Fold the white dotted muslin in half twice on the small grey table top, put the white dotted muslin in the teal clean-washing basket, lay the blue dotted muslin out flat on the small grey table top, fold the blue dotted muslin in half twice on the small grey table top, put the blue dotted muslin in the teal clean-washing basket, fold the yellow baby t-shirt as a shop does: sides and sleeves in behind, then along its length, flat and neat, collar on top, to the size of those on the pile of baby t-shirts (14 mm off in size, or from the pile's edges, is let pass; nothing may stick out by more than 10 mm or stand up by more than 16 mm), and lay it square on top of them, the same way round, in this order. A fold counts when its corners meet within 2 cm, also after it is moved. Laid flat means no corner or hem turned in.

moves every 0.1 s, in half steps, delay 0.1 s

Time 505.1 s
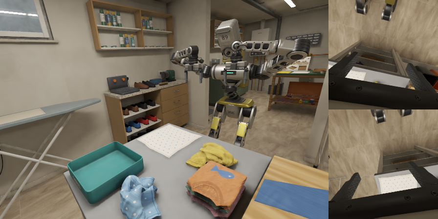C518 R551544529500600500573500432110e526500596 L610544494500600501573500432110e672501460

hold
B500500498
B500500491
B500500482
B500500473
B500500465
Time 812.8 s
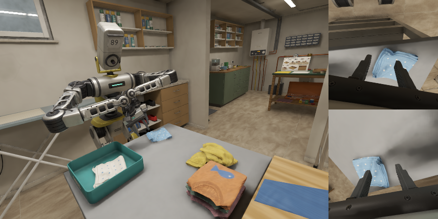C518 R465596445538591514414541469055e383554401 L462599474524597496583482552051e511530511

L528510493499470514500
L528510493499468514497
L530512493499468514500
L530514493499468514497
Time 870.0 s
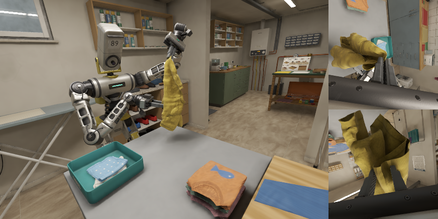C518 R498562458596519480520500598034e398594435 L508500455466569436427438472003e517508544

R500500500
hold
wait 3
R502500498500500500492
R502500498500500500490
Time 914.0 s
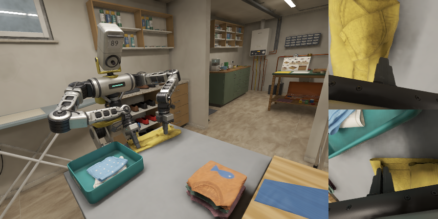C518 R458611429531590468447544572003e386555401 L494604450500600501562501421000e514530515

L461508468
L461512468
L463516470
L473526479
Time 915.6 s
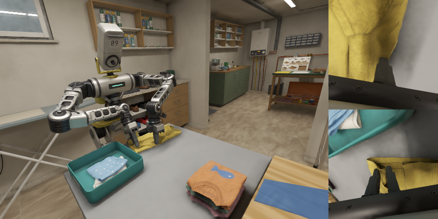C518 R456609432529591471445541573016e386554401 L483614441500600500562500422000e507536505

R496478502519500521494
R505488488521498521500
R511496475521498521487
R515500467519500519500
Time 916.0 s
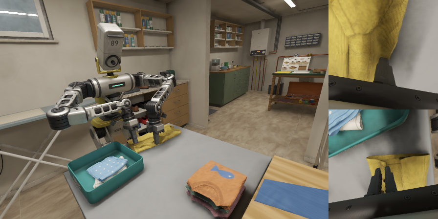C518 R456605431515597484440522577000e387550400 L483614441500600500562500422000e507536505

R517502467517500517500
R515512469515500515500
R511522475515500513500
R505532486510500510500
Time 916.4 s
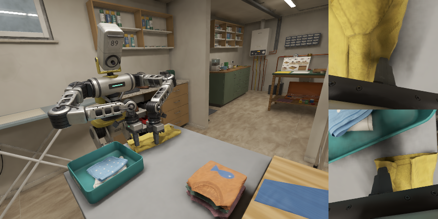C518 R459607425503600496438505579000e390551401 L483614441500600500562500422000e507536505

R502534494
R502530498
R502524500e502504502
R500514500
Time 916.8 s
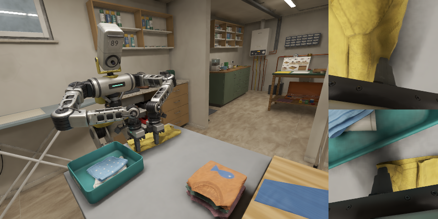C518 R459613424500600500438500579000e391553402 L483614441500600500562500422000e507536505

hold
hold
R504506504 L506508506
R510506508 L510506510
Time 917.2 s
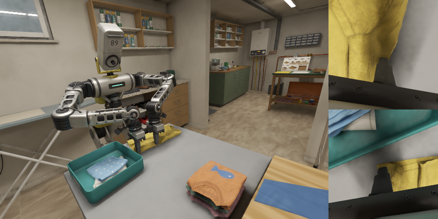C518 R460614424500600500438500579000e391553402 L483614441500600500562500422000e507536505

R512504509 L515506513
R513504511 L515506513
R513504511 L515506513
R512502509 L515504511
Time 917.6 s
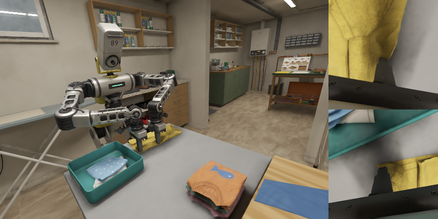C518 R462614426500600500438500579000e394553403 L485614444499600500562500421000e509536508

R508490506 L510492510
R502476502500496500500 L504478506500496498500
R500464500500488500500 L496466504500488500500
R500462498500480500510 L488462507498480500510
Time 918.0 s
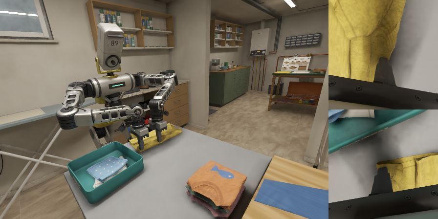C518 R463609426500600500435500576000e395551403 L486609445500600500565500424000e510533509

R500470496502472500507 L478470511498472502507e504472510
R498480494502468500509 L471480513496468502500e504478510
R500484492502466498500 L467488515496466502500
R500486492502466498507 L467490515496466502507
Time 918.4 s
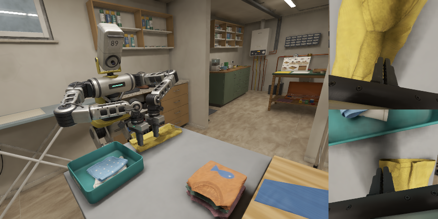C518 R463604425501600501420500559008e394549402 L480604448499600497580499441004e511529511

R500488494500466500500 L469490515496466502500
R500490494500466500504 L469490515496466502504
R500490494502466500500 L469490513496466502500
R498490494502466500503 L466492511496466502503
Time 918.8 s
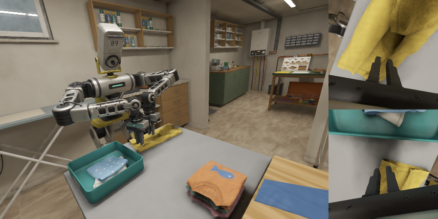C518 R463601424500600502407500537014e394547401 L474602451499600494593499463014e512527513

R498492494502466500500e498488496 L466494511496464502500e498488496
R500494496502466498504 L466496511496464502504e496484496
R500496498502466498500 L468498509496466502500
R500498498500466500503 L468498505496466502503
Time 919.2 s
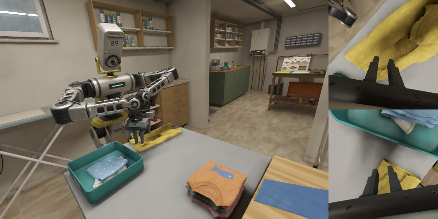C518 R463600423501600503401500512021e393545401 L467601453499600490599499488021e511525512

R500500498500466500500 L468500503496466502500
R498502502502466500504 L468500501496466500504
R498504502502466500500 L466502499498466500500
R498504502500466500503 L468502497498466500503
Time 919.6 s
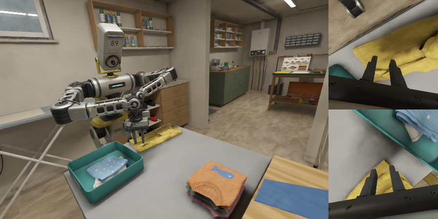C518 R462600423500600504401500486028e393546401 L460601454502599488599500514028e508524508

R496506504500466502500 L466504495496466500500
R494506506502466502504 L466504495496464498504
R496508506502466500500 L468506493496464498500
R496510508502466500503 L468508489496466500503e473498469
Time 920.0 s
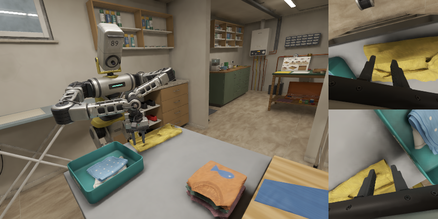C518 R461602424498600505409500459038e394546401 L451602452506599486591500542038e503525502

R496512508502468502500 L469508487498468500500
R494512508502470502500 L472508489498470498500
R496510508502474500500 L478508491498474498500
R498508506500480500500 L484506493498480498500
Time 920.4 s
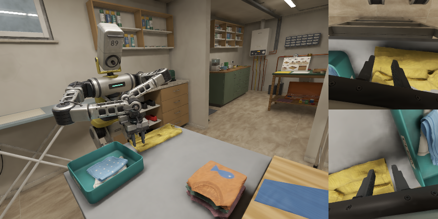C518 R461604426496600505419500442038e394547401 L446604450510599487581500558038e497526496

R498504504500490500500 L492504494
L496502498500498500503
R500500500 L500500500
hold
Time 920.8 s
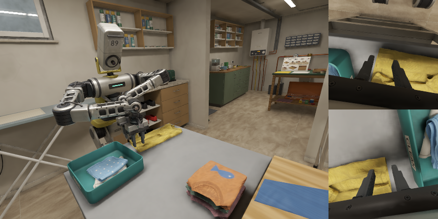C518 R460604426496600505421500438038e394547402 L445604450511599487579500562041e496526494

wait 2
R500504500 L498504498
R498510500502500498500 L498510496502498498497
R498516498504500496500 L496516496504498496500
R496520498504500494500 L496520494504498496500
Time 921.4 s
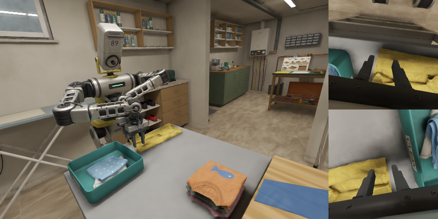C518 R460606427497600506421501438038e393548401 L445606449512599488578498562038e494527493

R496522500504500494500 L496522494504498496500
R496524500504500496500 L496522494504498494500
R498524500e492504498 L496524496
R500522498 L498524498
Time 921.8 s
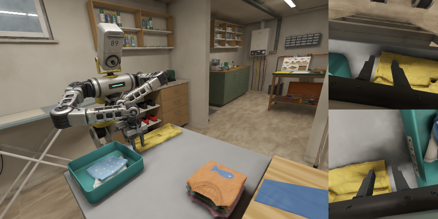C518 R460611426500600509421506438038e390551401 L444610448516598491577493563038e491530490

R502516500 L500518500
R500514500 L500514500
R500510500
R500504500500500500496 L500504500500500500496
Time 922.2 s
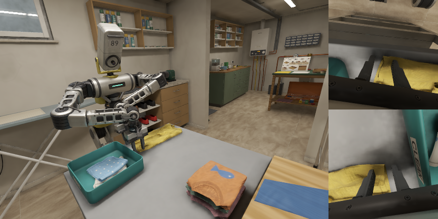C518 R460614426501600509421506438038e390551401 L444614448516598491577493563038e490532490

R500504500 L502504502
R500504502502500500496 L504502504502500500496
R502504502 L506502504502500498500
R502504502500500500496 L506502504502500498496
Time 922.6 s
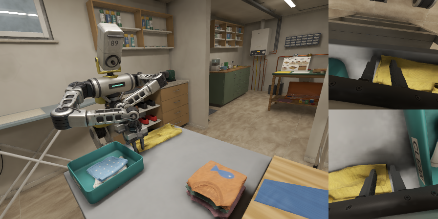C518 R460614427502599510422507438031e390552401 L444614448516598491577493563031e491532490

R502504504500500498500 L506502504502500498500
R502504502502500498494 L504502504502500498496
R502504502 L506502504502498496500
R502504502502500500497 L506502504502498498494
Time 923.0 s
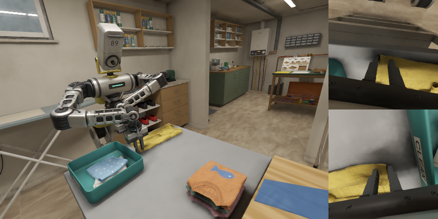C518 R461614427503599511422509438021e390552401 L445614449517598492577492563023e490532490

R504504504 L506504504504500498500
R504504504502500498495 L504502502502500498497
R504504504 L504502504502500498500
R502504502500500500497 L504502504502500500496
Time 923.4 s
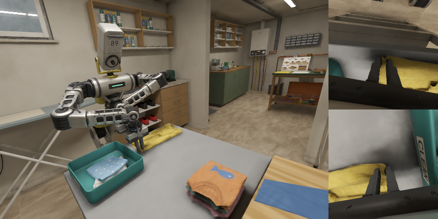C518 R462614428504599512422511439014e390552401 L445614449519598493577490564014e490531490

R504504504 L506502504
R502504504500500502497 L504502502500500500497
R504504504 L504502504
L504502502500500500503
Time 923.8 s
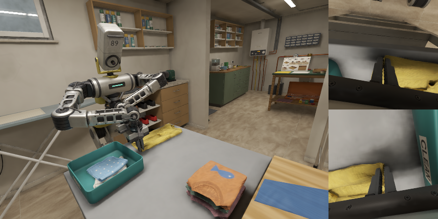C518 R462614428504599512422510438007e391552402 L446614450519598493577489563006e491531490

L502502502
hold
R502504502500500500497 L500502500500500500497
hold
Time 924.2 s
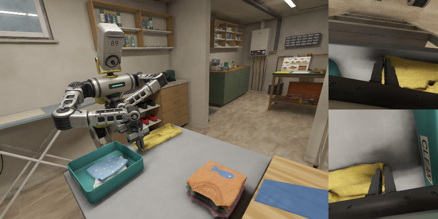C518 R462614428504599512422510439003e392552402 L447614450519598493576489564007e491531490

R502504502500500500504 L502502502
L502502502500500500504
hold
L500502500500500500497
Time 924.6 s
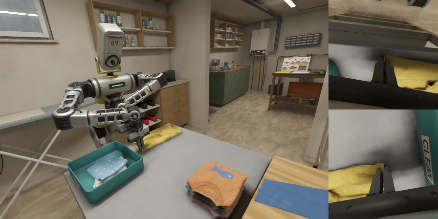C518 R463614429504599512422510438004e392552402 L447614451519598493576489564005e491531490

R500504502500500500495
hold
hold
R500504500
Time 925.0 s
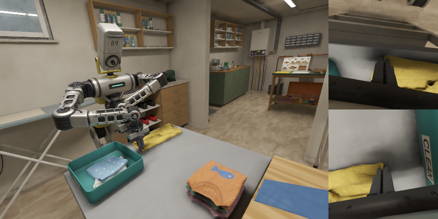C518 R463614429504599511422510438002e392552402 L447614451519598493576489564003e491531490

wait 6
R500496502 L500492500
R502486502 L502482502e500482502
R506472504500500498500 L506472504
R510464508498500498500 L508464508
R513462511 L513460511
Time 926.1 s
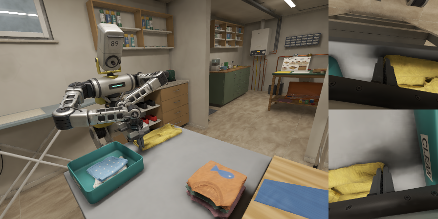C518 R464609429505599511422511439002e393551402 L448609451519598493576490564003e493527492

R517462515498500498500 L515462513500500502500
R521464515 L521464515498500502500
R523468519498500498500 L523468517498500502500
R525472521 L525472521
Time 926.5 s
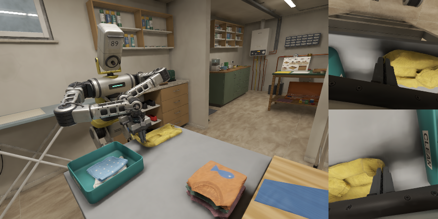C518 R467602432506599510422511438002e397547403 L451601454518598492577491564003e498522497

R527474523498500500500 L525474523498502502500
R529476523498500498500 L527474523498502504500
R529476523498500498500 L529476523498500504500
R529480523e533480515 L529482523498500502500
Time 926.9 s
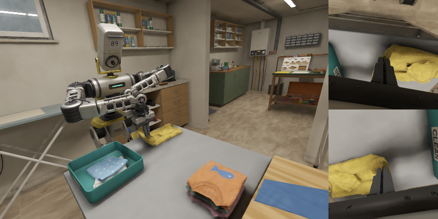C518 R473596437507599508422510438002e404545405 L457595459516598491577494563003e505519505

R527484523498500500500e529486515 L527484521498500502500
R523488519498500498500e523494513 L523488517498500502500
R517492515e519498511 L517492513
R510496508e510496506 L508496508
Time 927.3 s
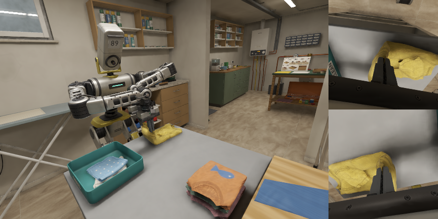C518 R479593442507600507422510438002e410543408 L463592463514598489578496563003e509517512

L502498504
hold
hold
hold
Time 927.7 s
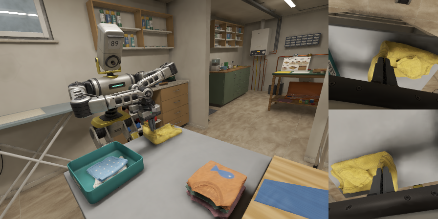C518 R480592442507599507422510438002e410542408 L463592464514598489578496563003e510517513

R506498506 L506498504498500502500
R515494511 L515494511
R523492519498500500500 L523492519498502504500
R527492523 L527492521498502504500e520492543
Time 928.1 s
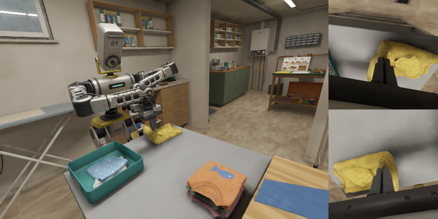C518 R482591445507600507422510438002e413542410 L466591466512598488578498563003e512517517

R531494525498500498500 L529492525496500504500
R531496527498500498500 L531494527496500504500
R533498527498500498500 L533498527496502506500
R533500527498500498500 L533502527496502506500
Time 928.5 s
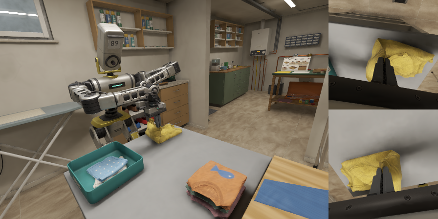C518 R489590450508600505422510438002e420541416 L473590471508598485579503562003e517517529

R533504529498500498500 L533504529496500506500
R533506529498500498500 L531504527494500506500
R533506527498500498500 L531506527494502506500
R531508527 L531508527496502506500
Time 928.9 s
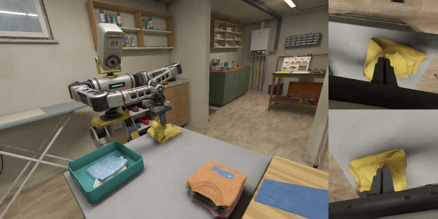C518 R496591456509600504422509438002e427541422 L480591477504598481579509561003e521520543

R531512527498500500500 L531510525494502506500
R531514527 L531512525494502506500
R531516525498500498500 L531516525494502506500e501516562
R529518523496500498500 L529518523494502508500e499514562
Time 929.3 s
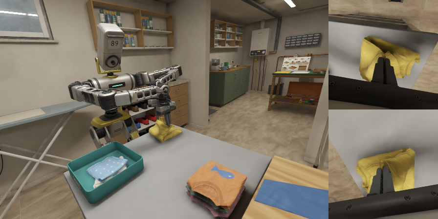C518 R503594461509600502422509438002e433542430 L487593482499597477579515559003e522524556

R529520523 L527520523492502508500
R527522523498500498500 L527522523492500508500
R525524519 L525524521492502508500
R521524517498500498500 L521524517494502508500
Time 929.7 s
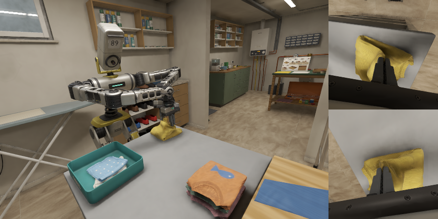C518 R509599466510600501422508438002e437543438 L492598487492596472579523557003e520529568

R517522515498500498500 L517520513494502508500
R512516509 L512516509496500506500
R508508504 L506508506
hold
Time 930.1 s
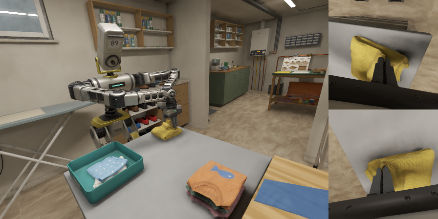C518 R512602468511599500422508437002e439545443 L495601489488594469578528556003e519531574

L500500500
L500500500498500500500
hold
hold
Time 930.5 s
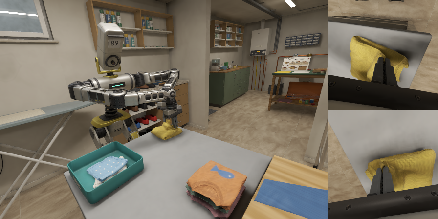C518 R512602468511599500422508437002e439545443 L495601489488594469578528556003e519531574

R502506502 L502506502498502504500
R504512504498500500500 L504512502496502506500
R506520506 L504518504494502508500
R506522506498500500500 L504522506494502508500
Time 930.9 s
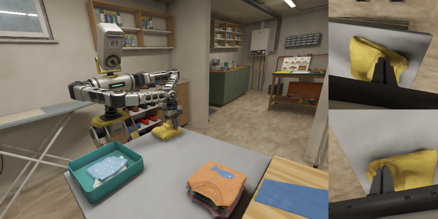C518 R513606469511599499422507437002e439546445 L496604490483593466577534554003e518533576

R506524504 L506524506492502508500
R508524504498500498500 L508524506492502508500
R506520506 L506520506494502508500
R504514504498500500514 L504514504496500506513
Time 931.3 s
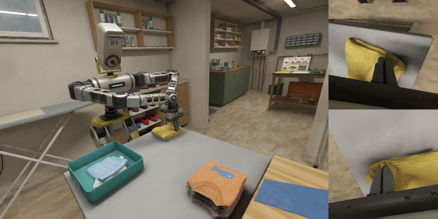C518 R514610470511599498422507437002e440548448 L497609491478590463576540552003e517535579

R504506502500500500500 L504504502496500502500
R504500504502500498500 L504498504
hold
hold
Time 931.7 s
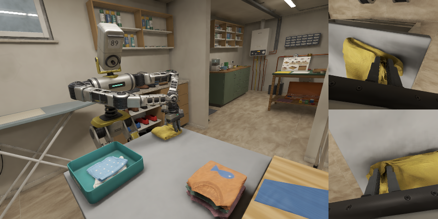C518 R515610470512599498422508437016e440549449 L498609492477589461575541551016e517536581

hold
R504500504502500496500 L504498502502500500500
R510498508504500494500 L508498506
R514498509506498494500 L515496511502500498500
R517498513508498492500 L519496515504498496500
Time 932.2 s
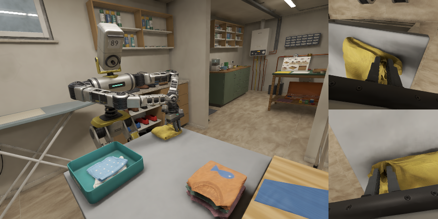C518 R516610471515599500423511438016e440549448 L499609492477590462576541551016e516535582

R519496517510498490500 L521494515506498494500
R521496517510500490500 L521494515506498492500
R521496517508500490500 L521496517506498492500
R523496517508498490500 L521496519508498492500
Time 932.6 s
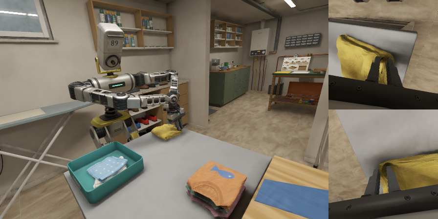C518 R521609475523597507425522438016e440550449 L504607496483592466577534554016e515535584

R521494515508498490500 L521492517510498490500
R519490515508500492500e500494502 L517488515509498488500
R512484509506500494500 L512484509509498488500
R506478506 L508480506508498490500
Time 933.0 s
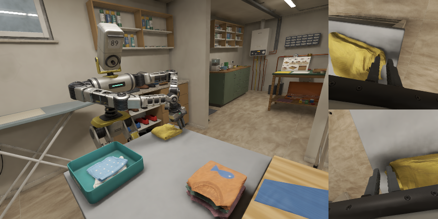C518 R525608478528595512427529439016e441549450 L507605499490595471578525557016e515534585

R504476502 L504478502506498492500
R502476502 L500478502506498494500e502486494
R500480502 L500482500
R500486500500500498500 L500488500504500498500
